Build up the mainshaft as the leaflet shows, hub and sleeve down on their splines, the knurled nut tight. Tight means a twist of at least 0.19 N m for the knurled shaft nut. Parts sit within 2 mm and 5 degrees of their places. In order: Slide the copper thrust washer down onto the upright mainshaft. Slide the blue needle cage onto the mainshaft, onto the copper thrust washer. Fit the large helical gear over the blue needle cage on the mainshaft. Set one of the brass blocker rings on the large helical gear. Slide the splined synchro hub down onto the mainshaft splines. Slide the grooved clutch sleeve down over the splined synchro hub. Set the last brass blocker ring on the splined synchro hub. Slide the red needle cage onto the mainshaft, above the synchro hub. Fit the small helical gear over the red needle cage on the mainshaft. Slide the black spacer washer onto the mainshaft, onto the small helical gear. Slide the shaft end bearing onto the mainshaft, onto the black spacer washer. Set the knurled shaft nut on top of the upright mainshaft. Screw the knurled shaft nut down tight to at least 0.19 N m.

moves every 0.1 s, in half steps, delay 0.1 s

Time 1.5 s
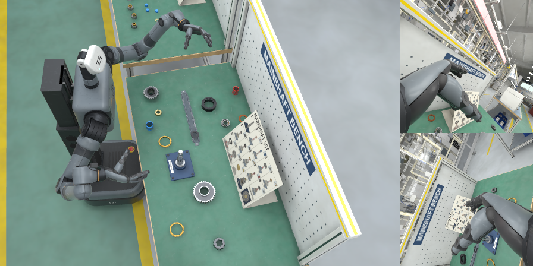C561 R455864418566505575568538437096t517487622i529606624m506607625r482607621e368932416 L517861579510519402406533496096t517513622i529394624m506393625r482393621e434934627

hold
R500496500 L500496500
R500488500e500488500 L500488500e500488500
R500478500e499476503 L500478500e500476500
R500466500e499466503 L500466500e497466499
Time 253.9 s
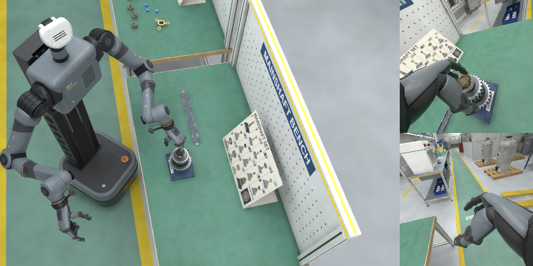C561 R402898357566575489476507403048t517502624i528590625m506544575r487540566e312902436 L493932468493599487413500550054t517499623i528401624m506457575r487460567e447905572

L482500512i499512502
L486500521i499511501
L494502526
L499502528
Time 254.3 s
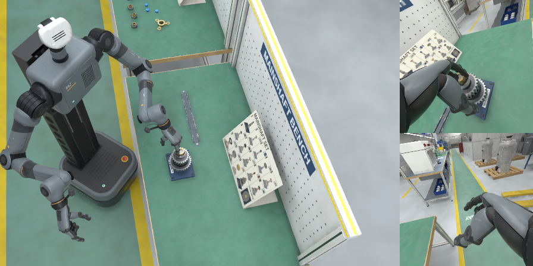C561 R402898357566575489476507403048t517502624i528590625m506544575r487540566e312902436 L488931470493599487414500551049t517499623i527411626m506457575r487460567e446906574

L505502527
L511502524i500498500
R500500500 L516502521i501495500
L520500519i501493500
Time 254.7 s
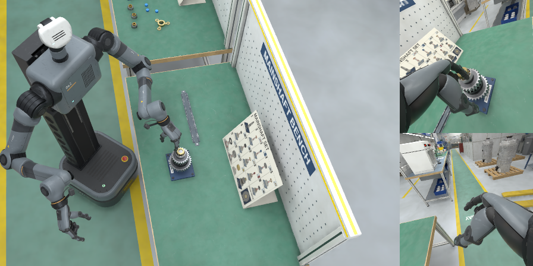C561 R402898357566575489476507403048t517502624i528590625m506544575r487540566e312902436 L488932475493599487414500551046t517500623i527417626m506457575r487460567e444906578

L522500515i501491499
L526500511i501489499
L527502503i501488499
L526502497i502485499
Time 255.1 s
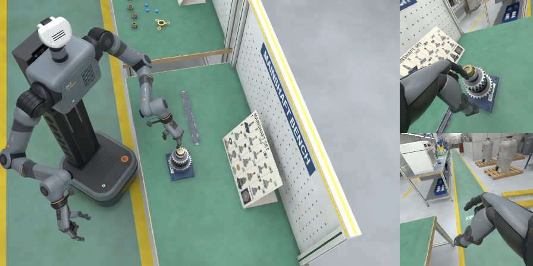C561 R402898357566575489476507403048t517502624i528590625m506544575r487540566e312902436 L491932478493599488414500550046t517500623i527418626m506457575r487460567e445905581

L523502487i502483498
R500504496 L518500479i502483498
R499504494 L506500478i502486497
Li501490498
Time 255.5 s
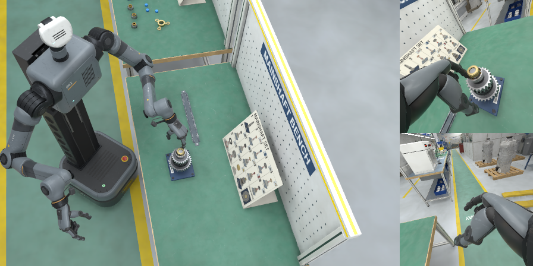C561 R402897357566575489476507403048t517502624i528590625m506544575r487540566e312902436 L496932478493599488413500549050t517500623i528408625m506457575r487460567e446905579

hold
Li500502501
Li500506501
R503500501 L499498498i499508502
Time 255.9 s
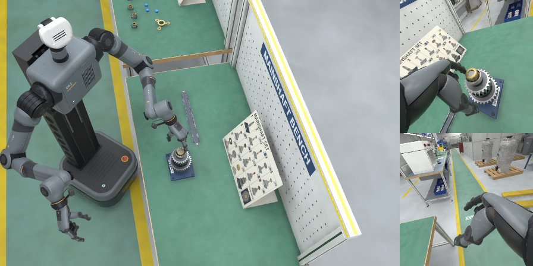C561 R402898357566575489476507403048t517502624i528590625m506544575r487540566e312902436 L496932476493599488413500549056t517499623i529397623m506457575r487460567e447905578

L499498489i499510502
R497500499 L498496480i499511502
L494498476i499512502
L487498475i499512501
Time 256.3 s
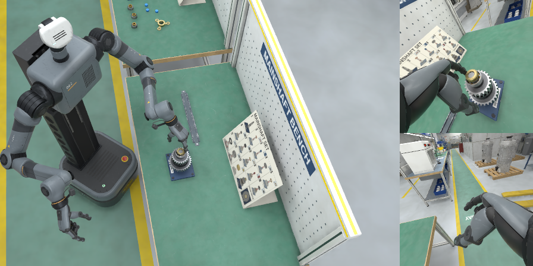C561 R402898357566575489476507403048t517502624i528590625m506544575r487540566e312902436 L497932475493599488413500549054t517499623i528401624m506457575r487460567e447904576

L487498484i499513502
Li499514502
L490498499i499515502
Li499516501
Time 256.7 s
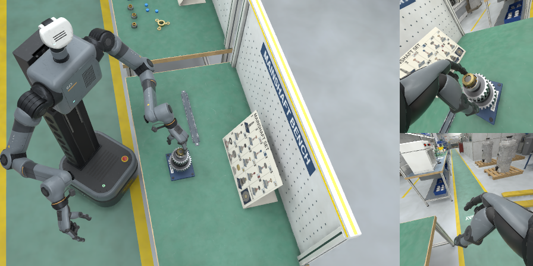C561 R402898356566575489476507403048t517502624i528590625m506544575r487540566e312902436 L497932471493599488413500549053t517500623i528403624m506457575r487460567e448904574

Li499517501
Li498518501
Li498518501
Li498519501
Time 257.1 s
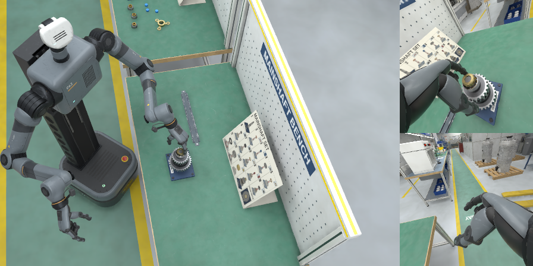C561 R402898357566575489476507403048t517502624i528590625m506544575r487540566e312902436 L497932471493599488413500549053t517500623i528404624m506457575r487460567e448904573

Li498520501
L484498495i498521501
L475498488
L471498489i498522500
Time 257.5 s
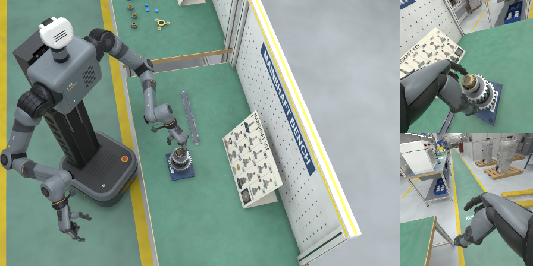C561 R403898357566575489476507403048t517502624i528590625m506544575r487540566e312902436 L496932470493599487413500549052t517500623i528404624m506457575r487460567e448904573

L470498496e498502501
L473498505i498522500e498502508
L480500513
R504496507 L487500518i500506500
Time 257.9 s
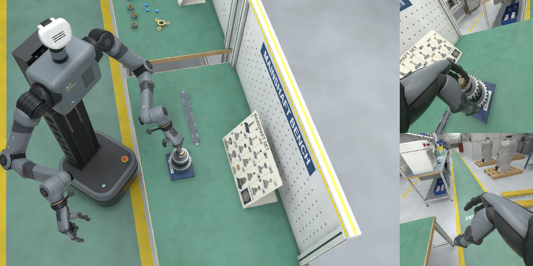C561 R401898356566575489476508403048t517502624i528590625m506544575r487540566e312902436 L490931468493599488414500550043t517500623i526424625m506457575r487460567e447905572

L490500519i501491501
L493500515i502484500
R497502495 L494500515i502485500
R496500497 L502500520i501486499
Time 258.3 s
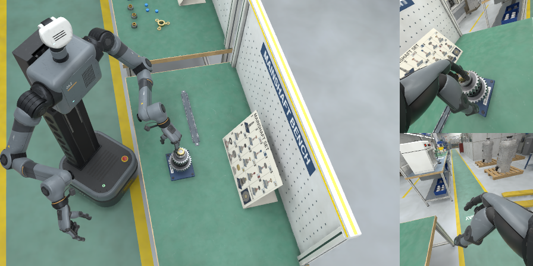C561 R402898357566575489476507403048t517502624i528590625m506544575r487540566e312902436 L488932472493599487413500550045t517499623i527418625m506457575r487460567e445906575

L509500525i501488499
L518500524i501489499
L523500521i501489499
L527500515i501487498
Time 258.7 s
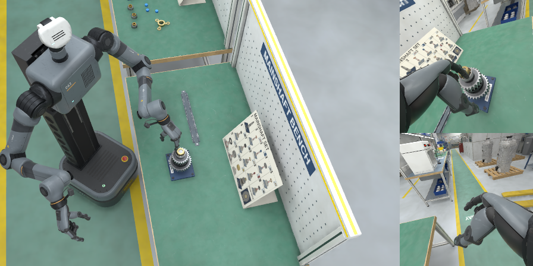C561 R401898357566574489476507403048t517502624i528590625m506544575r487540566e312902436 L488932476493599488414500551048t517500623i527414626m506457575r487460567e445906579

L530500509i502486498
R504502498 L530502502i502485497
L527502495i502483497
L522500486i502482497
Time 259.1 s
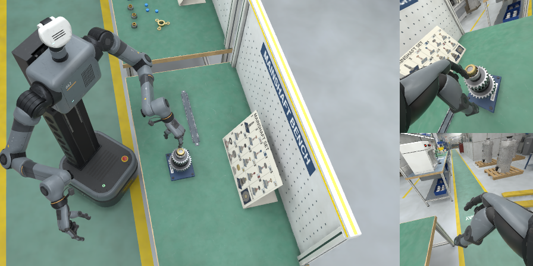C561 R402897357566575489476507403048t517502624i528590625m506544575r487540566e312902436 L493932479493599488413500550048t517500623i527414625m506457575r487460567e445905581

R500502496 L516500475i502484497
L507498471i501490498
L501498472i500497500
L499498478i500503501
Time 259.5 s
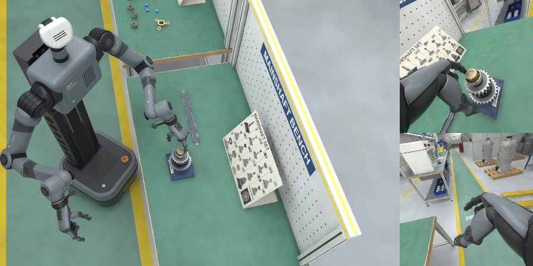C561 R402898357566575489476507403048t517502624i528590625m506544575r487540566e312902436 L496932475493599488413500550057t517499623i529395622m506457575r487460567e447904578

R501500502 L495498482i499507502
L491500484i499508502
L489500483i499510502
R500500500 L482500485i499511502
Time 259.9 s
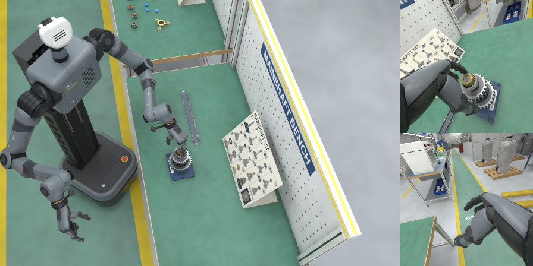C561 R402898357566575489476507403048t517502624i528590625m506544575r487540566e312902436 L495932471493599488413500550055t517499623i529399623m506457575r487460567e448904574

L476500490i499512502
L477500499i499512502
L478500505i499512501
L481500511i499512501
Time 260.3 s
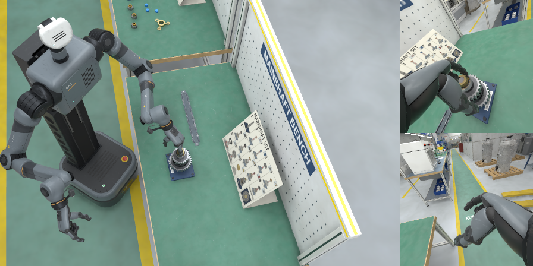C561 R402898356566575489476508403048t517502624i528590625m506544575r487540566e312902436 L491932468493599487414500550053t517499623i528404625m506457575r487460567e447905572

L485500518i499511501
L492500523e497500520
R502498504 L495500523e500498521
L495488516i500501500
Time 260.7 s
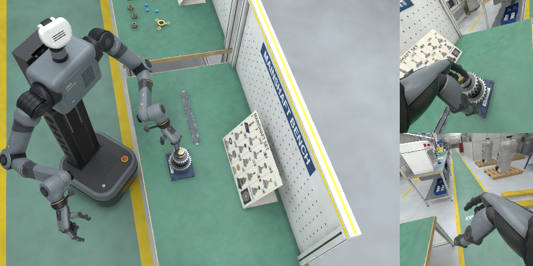C561 R402898357566575489476507403048t517502624i528590625m506544575r487540566e312902436 L488931471493599487414501551047t517500623i527415626m506457575r487460567e446906575

R500498500 L496476505500496500500i500498500
L510480492500490500500i501494500
L526490486500480500500i501494499
L542498481500472500500
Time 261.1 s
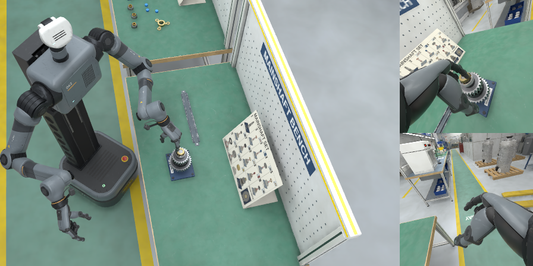C561 R402898357566575489476507403048t517502624i528590625m506544575r487540566e312902436 L489928472494599487411501545049t517500623i527412626m506457575r487460567e446906575

L550502479500468500500
L547502481500472500500i500499500
L537504484502478499500
L518516492502486499500
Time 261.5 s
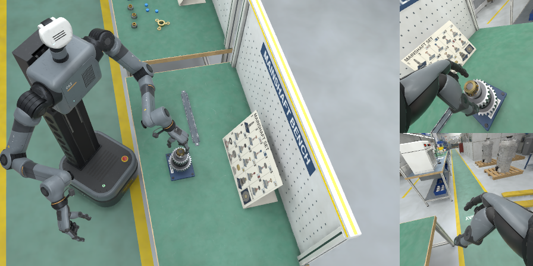C561 R402898357566575489476507403048t517502624i528590625m506544575r487540566e312902436 L499928467496599486403500525050t517499623i528409625m506457575r487460567e448905565

L504524500
L498516501
L500506500
hold
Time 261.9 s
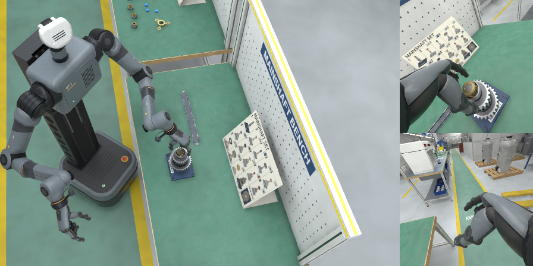C561 R402898357566575489476507403048t517502624i528590625m506544575r487540566e312902436 L500932466497599486402500521050t517499623i528409625m506457575r487460567e447905562

L500500500
Lt500495500i500504500
Lt500493500i500506500
Lt500493500i500506500
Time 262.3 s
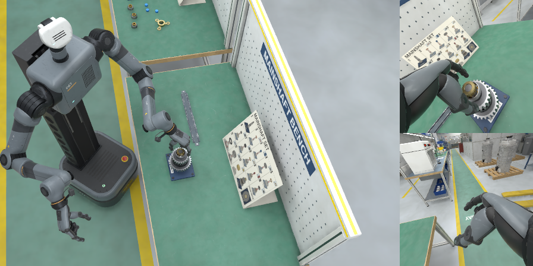C561 R402898357566575489476507403048t517502624i528590625m506544575r487540566e312902436 L501932466497599486402500521047t517497623i527411625m506457575r487460567e447905562

Lt500494500i500506500
Lt500495500i500506500
Lt500495500i500505500
Li500505500
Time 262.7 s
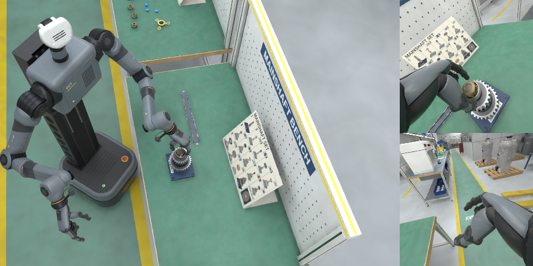C561 R402898357566575489476507403048t517502624i528590625m506544575r487540566e312902436 L501932466497599486402500521035t517490623i527419625m506457575r487460567e447905562

Li500505500
Lt500497500i500505500
Lt500497500i500505500
Lt499496500i499505500
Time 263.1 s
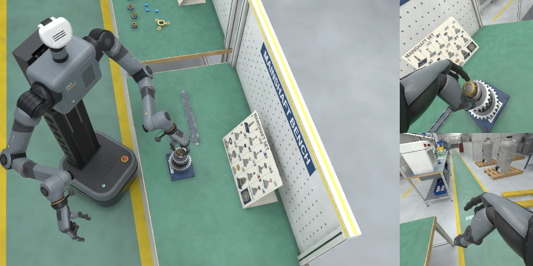C561 R402898357566575489476507403048t517502624i528590625m506544575r487540566e312902436 L501932467497599486402500521029t517486623i526425625m506457575r487460567e447905562

Lt499496500i499505500
Lt500496500i500499500
Lt500496500
Lt500496501i500499500
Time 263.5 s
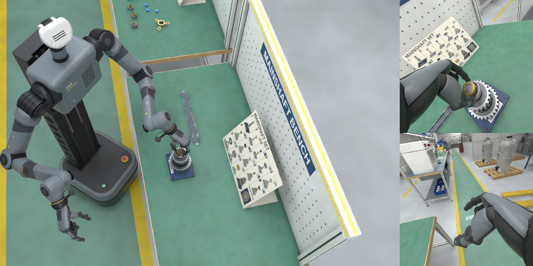C561 R402898357566575489476507403048t517502624i528590625m506544575r487540566e312902436 L501932466497599486402500521023t517481623i526426625m506457575r487460567e447905562

Lt500496500
Lt500496500
Lt500495500
hold
Lt501489497i499513497m500500499r500500499
Lt502476492i498526492m500500497r500500497
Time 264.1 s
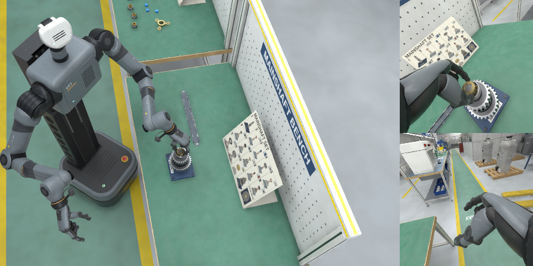C561 R402898357566575489476507403048t517502624i528590625m506544575r487540566e312902436 L500932466497599486402500521019t517476624i526425625m506457575r487460567e447905562

Lt504466486i497535486
Lt504467487i497533487m500500497r500500497
Lt506466487i497534487m500500497r500500497
L501498502500502500500m500500497r500500497
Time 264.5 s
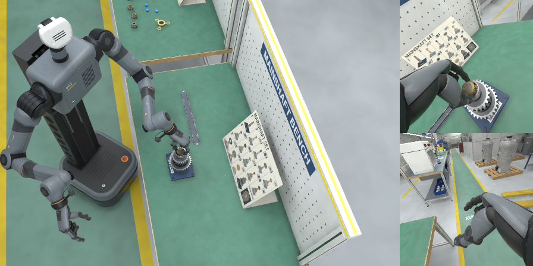C561 R402898356566575489476507403048t517502624i528590625m506544575r487540566e312902436 L500932466497599486402500521015t514474623i526428624m506456571r487460563e447905562

L504498503497514499500t508467487i497534486m500500497r500500497
L504500503497526499500
L504500503500534500500t509466487m500500497r500499497e517488527
L503500501500536500500
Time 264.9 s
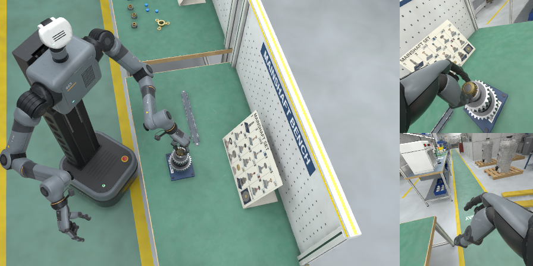C561 R402898357566575489476507403048t517502624i528590625m506544575r487540566e312902436 L500932466496599486405501531015t513474623i526429625m506456568r487460560e448904565

L503498501500536500500t509466487m500500497
L503498501500536500500m500499498r500499499
L504500500498536501500
L504498498498536501500
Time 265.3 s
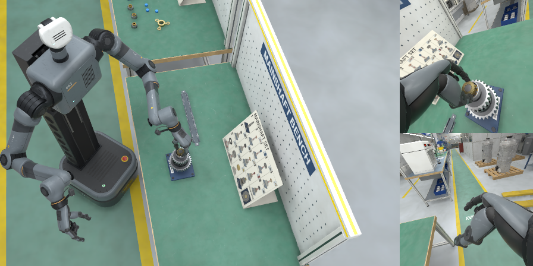C561 R402898357566575489476507403048t517502624i528590625m506544575r487540566e312902436 L501932466493599488417500555015t514474623i526429625m506456564r487459557e452901569

L502498499499534498500
L504500498499530498500
L502498499498518501500
hold
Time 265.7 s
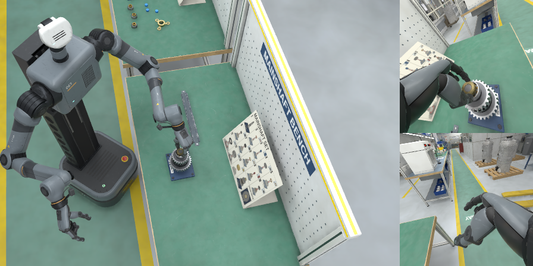C561 R402898357566575489476507403048t517502624i528590625m506544575r487540566e312902436 L501932466490599490433501574016t515474623i526429625m506455564r487458557e455898572

hold
hold
L502498499500514500500
L501500497500528500500t508466486m500500499r500499499
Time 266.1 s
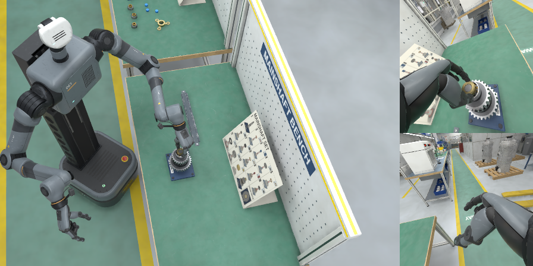C561 R402898357566575489476507403048t517502624i528590625m506544575r487540566e312902436 L501932466489599490435501576016t515474623i526429625m506455564r487458557e455898572

L501500497499536498500
L501498497498538501500
L500498496498538501500
L500500496500538500500
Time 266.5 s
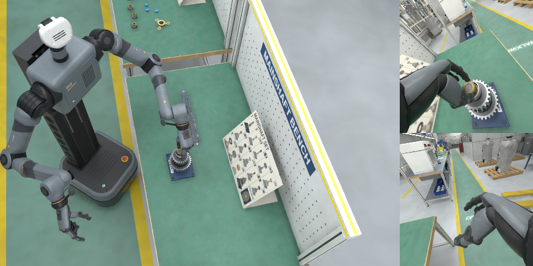C561 R402898357566575489476507403048t517502624i528590625m506544575r487540566e312902436 L502932466487599493455500589016t517475623i526429625m506455563r486457556e459894572

L498498496500538500500
L497498495498538501500
L500498496498534501500
L503498496500528500500
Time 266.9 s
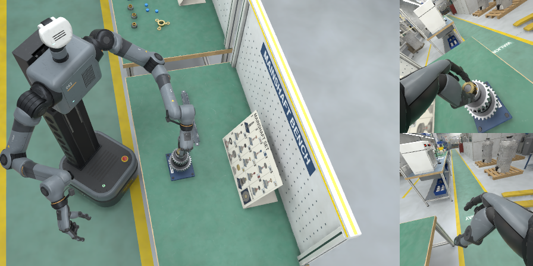C561 R402898357566575489476507403048t517502624i528590625m506544575r487540566e312902436 L501932466486599497482501598016t519475623i526430624m506455563r486457556e462890570

L503498496500518500500
hold
Lt500465486i497531487
hold
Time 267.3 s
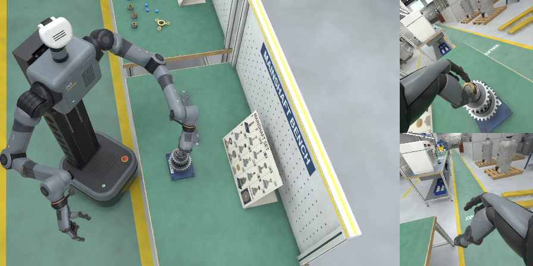C561 R402898357566575489476507403048t517502624i528590625m506544575r487540566e312902436 L501932466485599499495501600016t521476624i526430624m506455563r486457556e464888567

Lt500473491i498524492
Lt500490498i499508498
Lt502501500i500498500
L508500498t502501500i500498500
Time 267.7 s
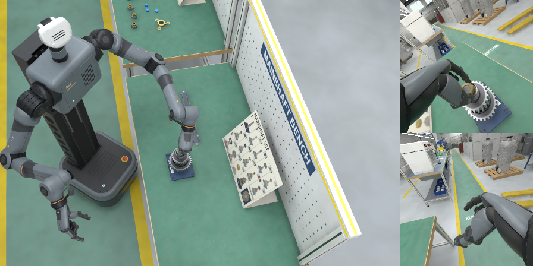C561 R402897357566575489476507403048t517502624i528590625m506544575r487540566e312902436 L501932466485599499495501600016t518476624i526431624m506455563r486457556e464888567

Lt501501500i500497500
Lt500501500i500497500
Lt499505499i500494500m500500502r500501502
Lt498507499i501494500m500500506r500501505
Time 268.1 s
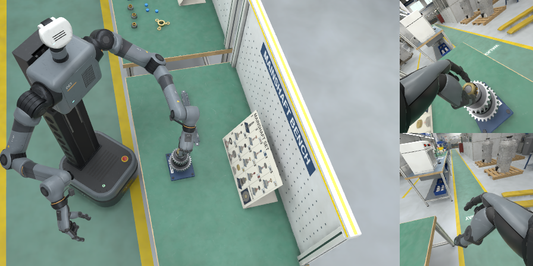C561 R402898357566575489476507403048t517502624i528590625m506544575r487540566e312902436 L501932465486599498495501600022t521480624i526428624m506455563r486457556e464888567

Lt497506500i500497501m500501508r500503506
Lt497502500m500501507r500502506
L498500501500498500500t498499500m500500505r500501505
L498500501500486500500m500500503r500500504
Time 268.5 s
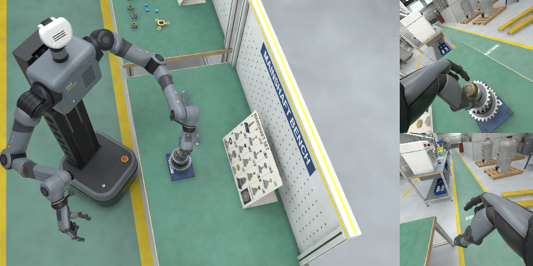C561 R402898357566575489476507403048t517502624i528590625m506544575r487540566e312902436 L502932465486599499495501600030t518487623i526423625m506457571r487460563e464888567

L499500503500474500500m500500502
L499500503500468500500
L499500503502466499500
L499500503500464500500e490512519
